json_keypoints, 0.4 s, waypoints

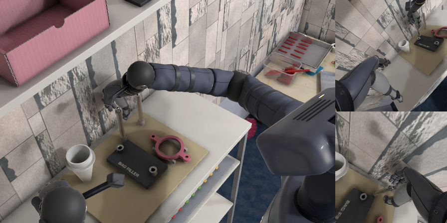R 615 -294 147, 0 0 -100, 94 -33 0, 44, tips 15 17 124, 21 76 126, 4 76 125, -12 77 122, -27 79 109. L 507 111 271, 0 0 -100, -82 58 0, 96, tips 15 12 123, 21 -106 124, 4 -106 125, -13 -107 122, -28 -104 102. Camera 139 416 1032, 27 -63 -73, -93 -37 -3
{"right": {"points": [615.2, -294.1, 267.2, 584.5, -283.4, 147.3, 645.0, -304.9, 147.1], "thumb": [15.2, 17.2, 124.5], "index": [21.0, 76.4, 125.6], "middle": [4.1, 76.2, 125.4], "ring": [-12.4, 77.2, 121.8], "little": [-27.2, 79.1, 109.1]}, "left": {"points": [506.2, 110.9, 390.6, 459.4, 144.3, 270.4, 554.0, 77.2, 270.8], "thumb": [15.1, 12.0, 123.1], "index": [21.1, -105.7, 124.2], "middle": [4.0, -106.3, 125.3], "ring": [-12.5, -106.9, 121.6], "little": [-28.1, -104.4, 102.2]}}

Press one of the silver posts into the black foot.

{"right": {"points": [615.4, -294.6, 204.6, 591.5, -286.3, 84.7, 638.6, -302.9, 84.6], "thumb": [15.2, 23.5, 124.5], "index": [20.9, 66.3, 125.7], "middle": [4.1, 68.0, 125.4], "ring": [-12.4, 68.9, 121.8], "little": [-27.2, 70.8, 109.1]}, "left": {"points": [506.3, 110.9, 390.6, 459.5, 144.3, 270.4, 554.1, 77.2, 270.8]}}
